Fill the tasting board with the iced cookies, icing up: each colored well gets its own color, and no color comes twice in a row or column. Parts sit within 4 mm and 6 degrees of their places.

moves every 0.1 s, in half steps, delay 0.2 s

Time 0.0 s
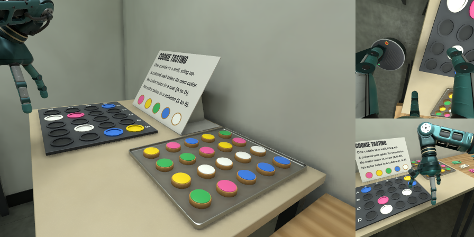C519 R399537383500600500595500531148t500416653i573542653m427542653e407483323

hold
R508500507504498499500t500506500i495497500m505497500
R521502517512492496500t500512500i490494500m510494500
R537504532520486493500t500511500i490494500m510494500
R550504542526482491500t500508500i491495500m509495500
R559502548530480490500t500506500i491495500m509495500
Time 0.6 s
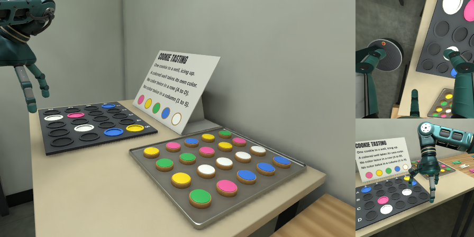C519 R403538386502600507593495536129t500427653i563536653m437536653e409483323

R561500547530478487500t500505500i491495500m509495500
R561498544529476485500t500506500i491495500m509495500
R559494541526474485500t500507500i491495500m509495500
R559492535525472483500t500508500i490494500m510494500
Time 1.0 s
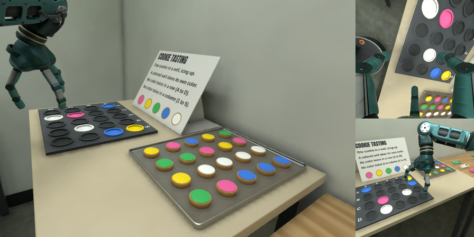C519 R415538397507596528586479547108t500434653i553530653m447530653e412481324

R558492534524472482500t500508500i490494500m510494500
R557492529521472481500t500508500i490494500m510494500
R556492528518472481500t500508500i490494500m510494500
R555490523517470479500t500508500i490494500m510494500
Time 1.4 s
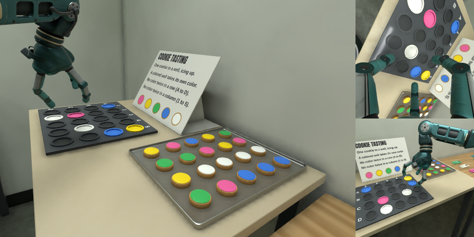C519 R427536405511588546571461558083t500445653i541523653m459523653e416480325

R553490520517470479500t500510500i495497500m505497500
R552490518515470481500t500512500i496497500m504497500
R551490514513468480500t500512500
R550490510510468480500t500507498i489494497m511494497
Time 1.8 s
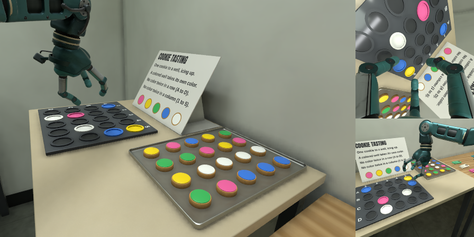C519 R439534409511581558551445566061t500457653i532519653m468519653e420479325

R548492506509468478500t500502500i499499500m501499500
R546492505506468478500t500501500
R544492502504466479500
R543494497503468480500i502501500m498501500
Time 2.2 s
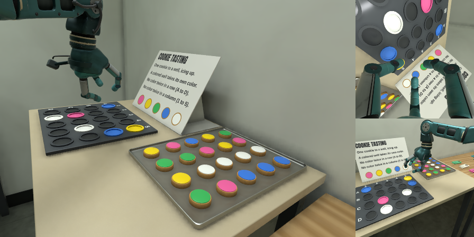C519 R449532411508575565526435572051t500464653i528516652m472516652e424477325

R544496494501468479500t500501500
R543496490499466478500
R543496487497466480500
R542498486497468480500
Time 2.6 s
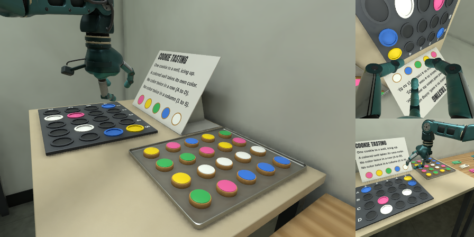C519 R457531410503574567499433574053t500465652i530517653m470517653e428475325

R541500484494468479500
R540500480493466480500
R540500477491466482500
R541502474490468480500
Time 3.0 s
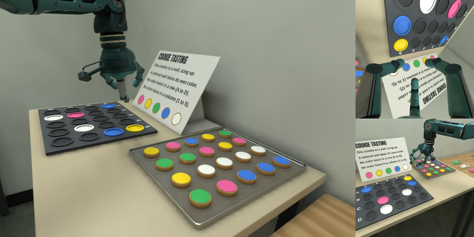C519 R466531407497576565472437573053t500465652i530517653m470517653e431474324

R541502471488468481500
R541504468487468483500
R542504466487468483500
R541502464484468482500
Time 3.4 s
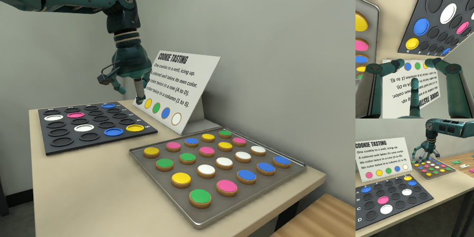C519 R474532401493582557448448568053t500465652i530517653m470517653e435473324

R541502461482470483500
R541502458482470483500
R542504456481470485500
R543502454479470486500
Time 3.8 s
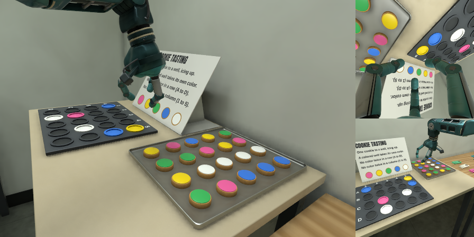C519 R483533393491589545428463559053t500465652i530517653m470517653e438472322

R545500453476470485500
R544498452476472485500
R542498450476472485500
R544496449476472488500
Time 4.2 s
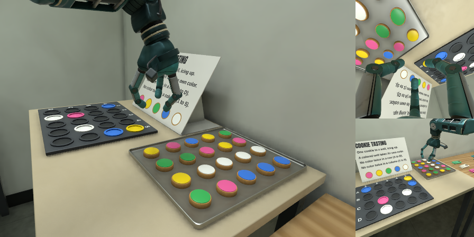C519 R492533383493595529414479546053t500465652i530517653m470517653e441470322

R546496448474472489500
R544494449474474489500
R539494452477478490500
R529492463482484493500
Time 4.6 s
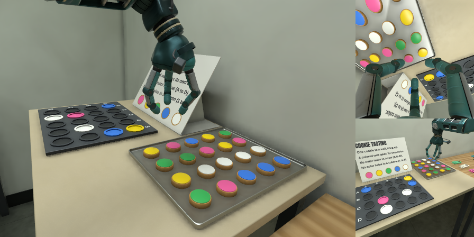C519 R501532372496599510405493530053t500465652i530517653m470517653e444469320

R521494474486488495500
R512496486
hold
R500500500499500498500
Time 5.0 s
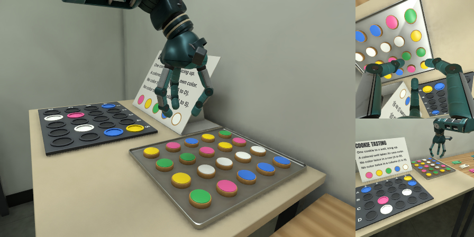C519 R506531366500600500402500522053t500465652i530517653m470517653e446468319

hold
R500500500500500500500
hold
hold
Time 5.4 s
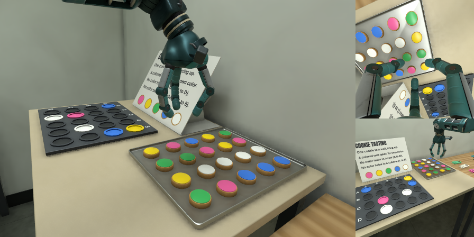C519 R506531366500600500402500522053t500465652i530517653m470517653e446468320

hold
R502500499 B500500501
B500500502
R500500497 B500500503
R500500497 B500500504
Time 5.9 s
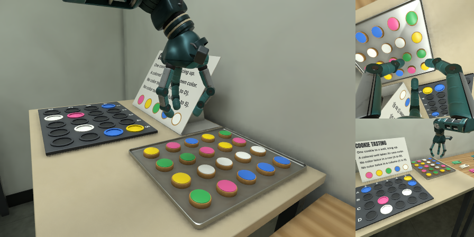C519 R506531365500600500402500522053t500465652i530517653m470517653e446468319

R504500495500502500500 B500500505
R505500494 B500500506
R507500492500502500500 B500500507
R508500491500502500500 B500500508
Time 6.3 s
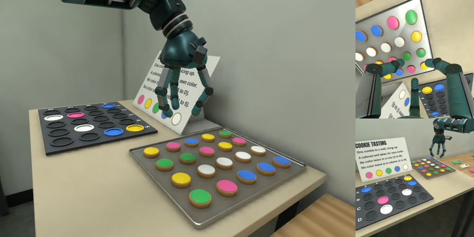C519 R505531366500600500402500521053t500465652i530517653m470517653e445469320

R510500490500502500500 B500500509
R510500487500502500500 B500500510
R511500484500504500500 B500500510
R514500482500504500500 B500500511
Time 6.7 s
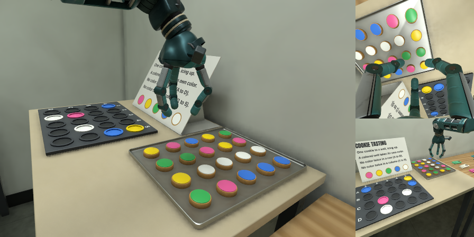C519 R505531367500600500402500520053t500465652i530517653m470517653e445469320

R515500481500504500500 B500500512
R515500481500504500500 B500500513
R517500479500506500500 B500500514
R519500478 B500500515
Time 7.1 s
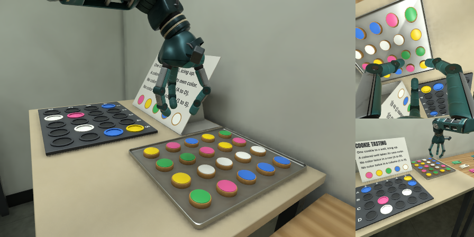C519 R504531368500600500402500520053t500465652i530517653m470517653e444469321

R520500477500506500500 B500500516
R522500476500506500500 B500500516
R524500472500506500500 B500500517
R525500471500506500500 B500500517
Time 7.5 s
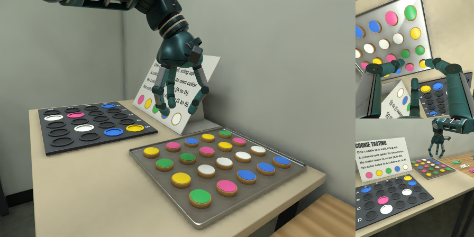C519 R503531369500600500402500520053t500465652i530517653m470517653e444470321

R524500469500508500500 B500500518
R525498471500508500500 B500500519
R527500469499506498500 B500500520
R529500468499506498500 B500500521
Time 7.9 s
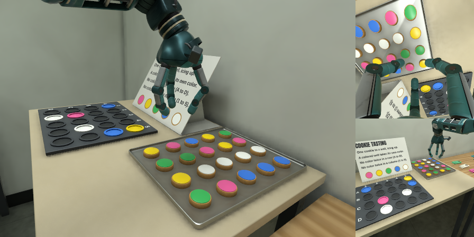C519 R503531369500600500402499519053t500465652i530517653m470517653e443470322

R527500467500508500500 B500500521
R531498464500508500500 B500500522
R532500463500508500500 B500500522
R534500462500508500500 B500500523
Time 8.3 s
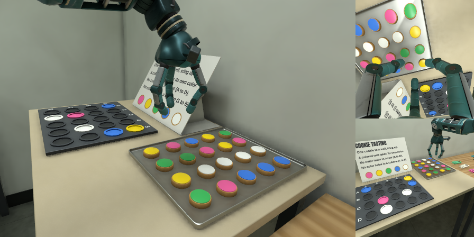C519 R502531370500600500402500519053t500465652i530517653m470517653e442471322

R532500463500510500500 B500500523
R532500460500510500500 B500500524
R534500459500510500500 B500500524
R536500458500508500500 B500500525
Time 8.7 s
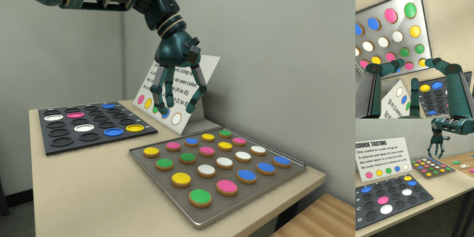C519 R502531370500600500402500518053t500465652i530517653m470517653e442471323

R537500459500510500500 B500500525
R536500458500510500500 B500500525
R537500457499510498500 B500500525
R537500457499510498500 B500500526
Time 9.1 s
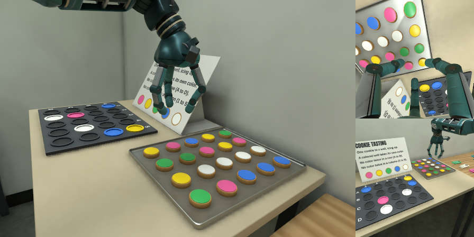C519 R502531370500600500402500518053t500465652i530517653m470517653e441472324

R537500457500510500500 B500500526
R539500455500510500500 B500500527
R539500455500510500500 B500500527
R538500454500510500500 B500500527
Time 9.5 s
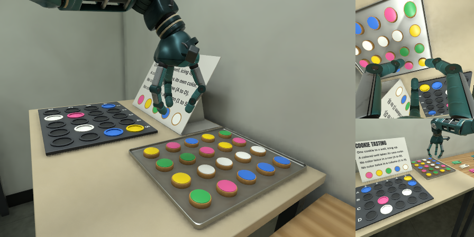C519 R502531370500600500402500518053t500465652i530517653m470517653e441472324

R539500452500510500500 B500500526
R539500452500512500500 B500500527
R540498454500512500500 B500500527
R540498454500510500500 B500500527
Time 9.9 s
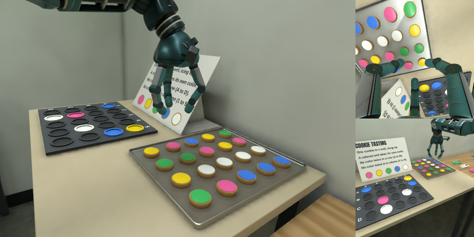C519 R501531370500600500402500518053t500465652i530517653m470517653e440472324

R540500454499510498500 B500500527
R540500454499510498500 B500500527
R540500454500512500500 B500500527
R540500454500512500500 B500500526
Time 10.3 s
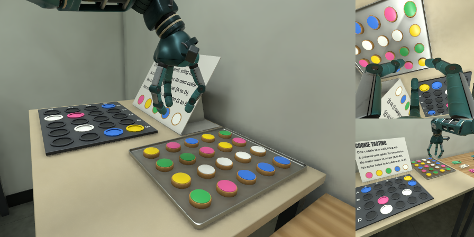C519 R501531371500600500402500517053t500465652i530517653m470517653e439472325

R539500452500510500500 B500500527
R539500452500510500500 B500500526
R539500452500510500500 B500500526
R540500454500512500500 B500500526
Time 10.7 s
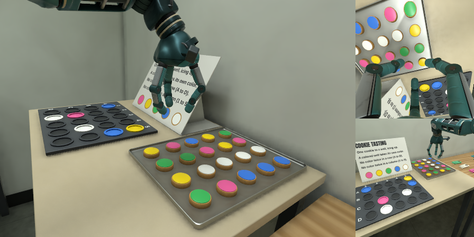C519 R502531370500600500402500518053t500465652i530517653m470517653e439472325

R539500455499510498500 B500500526
R539500455499510498500 B500500525
R539500455500510500500 B500500524
R537500457500510500500 B500500524
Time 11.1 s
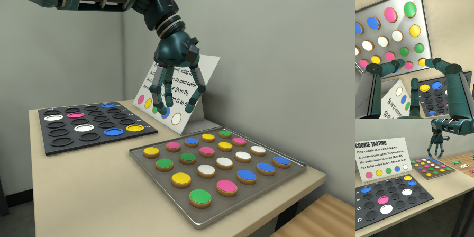C519 R502531370500600500402500518053t500465652i530517653m470517653e438472326

R537500457500510500500 B500500524
R536500458500510500500 B500500524
R535498461500510500500 B500500523
R535498461500510500500 B500500523
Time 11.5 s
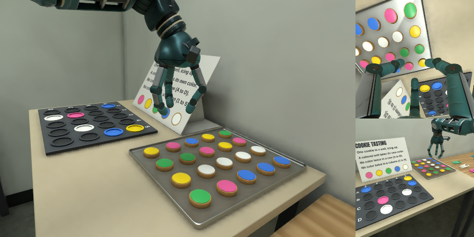C519 R502531370500600500402500518053t500465652i530517653m470517653e438471326

R535498461499510498500 B500500522
R532500460499508498500 B500500521
R534500459500508500500 B500500521
R532500463500508500500 B500500520
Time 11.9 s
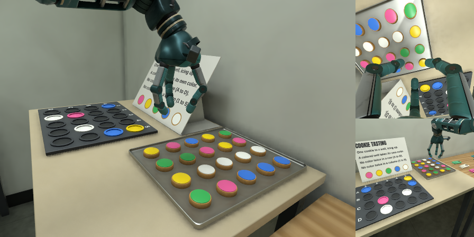C519 R503531369500600500402500519053t500465652i530517653m470517653e438470327

R531500464500510500500 B500500520
R531502464500510500500 B500500519
R529500465500508500500 B500500518
R529498465500506500500 B500500517
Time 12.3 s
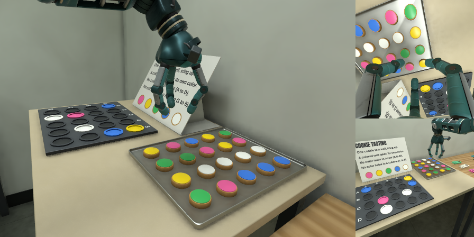C519 R503531369500600500402500519053t500465652i530517653m470517653e438469327

R527500467500506500500 B500500517
R527500469500508500500 B500500516
R524500472500508500500 B500500515
R524498472499506498500 B500500514
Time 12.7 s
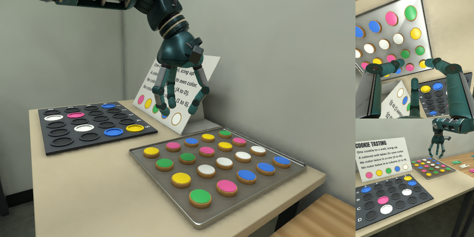C519 R503531368500600500402500519053t500465652i530517653m470517653e438468327

R522500473499506498500 B500500514
R522500476500506500500 B500500513
R520500477500506500500 B500500512
R517500477500504500500 B500500511
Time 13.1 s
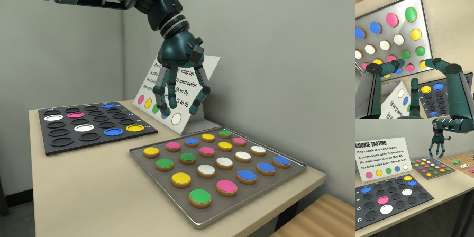C519 R504531368500600500402500520053t500465652i530517653m470517653e438467327

R517500477500504500500 B500500510
R517500479500504500500 B500500509
R515500483500504500500 B500500508
R515500483500504500500 B500500507
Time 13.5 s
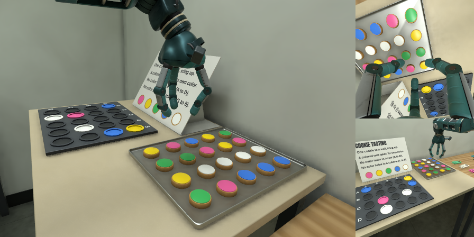C519 R505531367500600500402500520053t500465652i530517653m470517653e438467327

R513500485500504500500 B500500506
R510498487500504500500 B500500505
R509498488 B500500505
R508498491500502500500 B500500504
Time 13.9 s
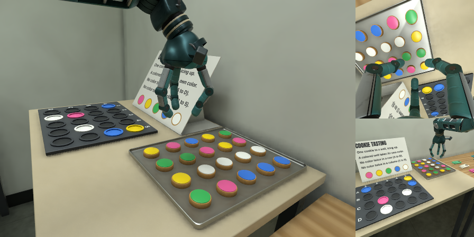C519 R505531366500600500402500521053t500465652i530517653m470517653e439466327

R507500492
R505500494500502500500 B500500501
hold
R497500500
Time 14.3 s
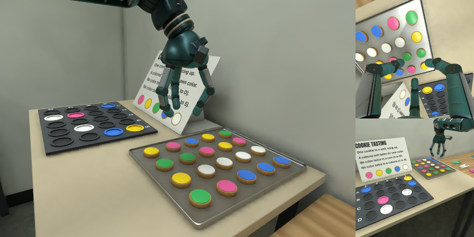C519 R506531365500600500402500522053t500465652i530517653m470517653e439466326

R497500500 B502500500
R496500495 B503500500
R500500493 B504500500
R498500491 B505500500
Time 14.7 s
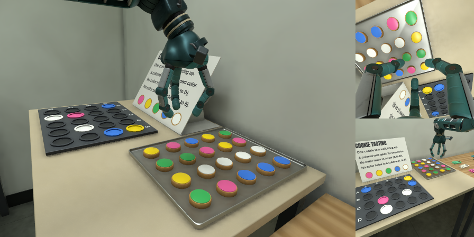C519 R506531365500600500402500522053t500465652i530517653m470517653e439467327

R497500487 B507500500
R495502484 B508500500
R497500482 B509500500
R495500481 B510500500
